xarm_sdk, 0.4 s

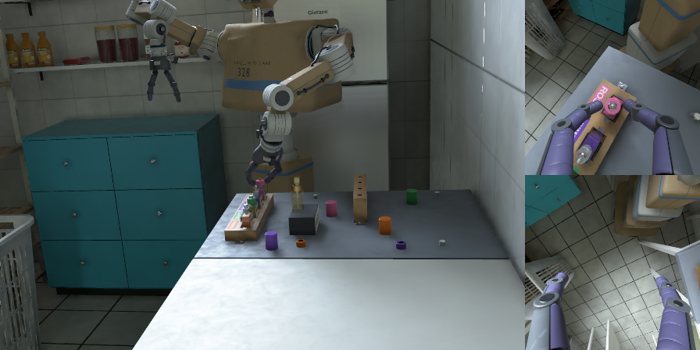R 308 -269 307, 0 0 -100, 0 100 0, 126, tips 0 -74 146, 0 74 147. L 401 224 86, -23 -51 -83, -89 45 -3, 29, tips 0 24 146, 0 -22 146. Base. Camera 1704 1317 581, -74 -61 -27, -62 78 -7
right.set_servo_cartesian([308.3, -268.7, 307.1, 179.9, -0.2, 179.9])
right.set_gripper_position(850)
right.move_thumb(0.0, -74.4, 146.1)
right.move_index(0.0, 73.7, 146.7)
left.set_servo_cartesian([400.5, 224.3, 86.3, -178.1, -34.3, -117.8])
left.set_gripper_position(197)
left.move_thumb(0.0, 23.8, 145.8)
left.move_index(0.0, -22.0, 146.3)
base.move(0.0, 0.0, 0.0)

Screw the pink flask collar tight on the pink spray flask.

right.set_servo_cartesian([308.3, -268.5, 307.2, 179.8, -0.2, 179.9])
right.move_index(0.0, 73.6, 146.8)
left.set_servo_cartesian([400.4, 224.0, 86.7, -178.3, -31.0, -117.7])
left.set_gripper_position(207)
left.move_thumb(0.0, 23.6, 145.8)
left.move_index(0.0, -21.8, 146.3)
